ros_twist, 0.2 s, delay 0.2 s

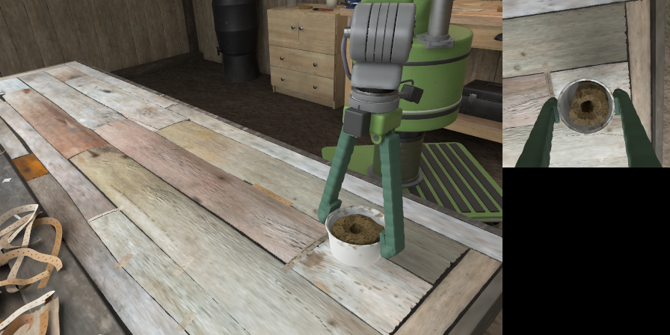R 304 741 99, 5 4 -100, -71 71 -1, 107. Camera 410 1279 527, 11 -87 -49, -99 -8 -8

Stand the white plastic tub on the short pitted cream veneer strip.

twist: {linear: {x: -0.006, y: 0.007, z: -0.085}, angular: {x: 0.00, y: 0.00, z: 0.00}}
gripper: {position: 0.103}
